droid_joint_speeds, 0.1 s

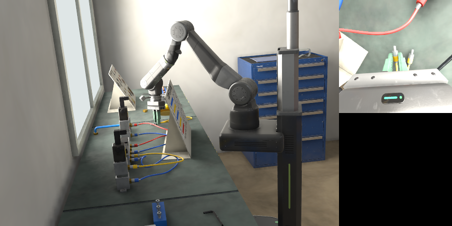R joints 11 52 79 12 53 -74, 569 -128 31, -3 17 -98, 83 -55 -12, 14. Torso joints 504. Base. Camera -164 1883 678, 30 -92 -27, -95 -29 -8

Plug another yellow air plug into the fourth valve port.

[-0.06, -0.33, -0.23, -0.12, 0.58, 0.32, 1.00, -0.001, 0.000, 0.000, 0.00]
